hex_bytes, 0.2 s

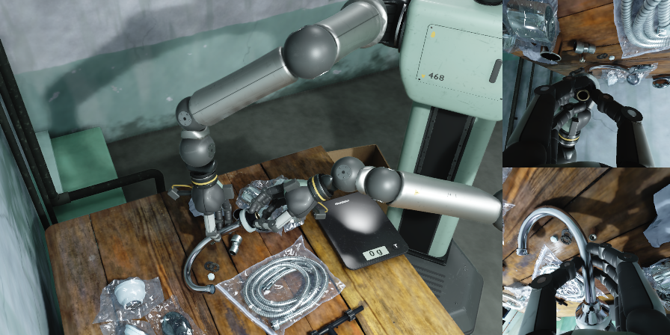R -87 1042 846, 15 97 -19, 12 17 98, 11, tips 0 -14 144, 23 9 146, 0 15 146, -23 12 147. L 10 988 845, -83 56 -3, 3 -1 -100, 22, tips 0 16 144, 23 -5 142, 0 -24 147, -23 -6 143. Camera 1111, -1 70 71, 100 1 0

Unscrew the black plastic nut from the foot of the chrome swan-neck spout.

800800800800800800FFF8008008008008008008008008008008008008148007F97F5816310F21800800800800800800800800800800800800
